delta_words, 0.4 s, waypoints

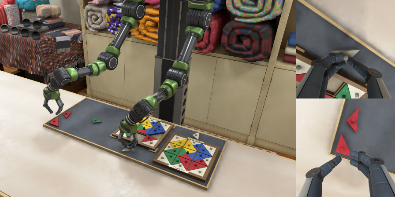R -521 810 1307, 0 100 0, 100 0 -5, 20, tips 0 -19 145, 12 18 146, -12 18 146. L -77 870 1087, 0 100 -1, -100 0 0, 5, tips 0 13 145, 12 -13 147, -12 -6 147. Base. Camera 1809, 1 48 88, 100 -3 0

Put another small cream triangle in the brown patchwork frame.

R right 0t500500500i500500500m500500500 L right 6 up 27 away 11 tipaway 2 cw 7 tipleft 1 close 5t500496498i500506499m500501499 B500500500
